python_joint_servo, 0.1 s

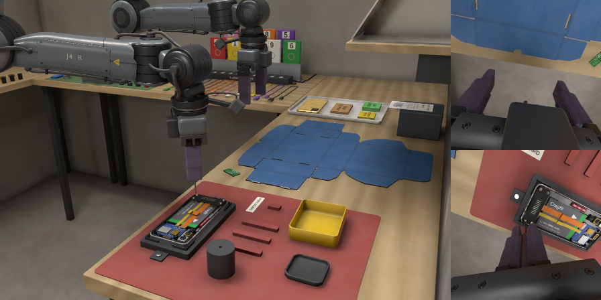R joints -5 2 -29 93 30 -88 143, 360 -104 76, 0 0 -100, 59 -81 0, 12. L joints -17 -1 2 114 1 -97 -3, 330 260 140, 0 0 -100, 0 -100 0, 94. Torso joints 708. Base. Camera 765 -754 426, -42 83 -37, 89 45 -2
right.servo_j([-0.090, 0.031, -0.512, 1.631, 0.532, -1.531, 2.497])
right.gripper.move(0.012)
left.servo_j([-0.304, -0.012, 0.042, 1.998, 0.011, -1.694, -0.056])
left.gripper.move(0.094)
torso.move(0.708)
base.move(0.000, 0.000, 0.000)

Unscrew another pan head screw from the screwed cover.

right.servo_j([-0.086, 0.023, -0.508, 1.615, 0.527, -1.522, 2.496])
right.gripper.move(0.000)
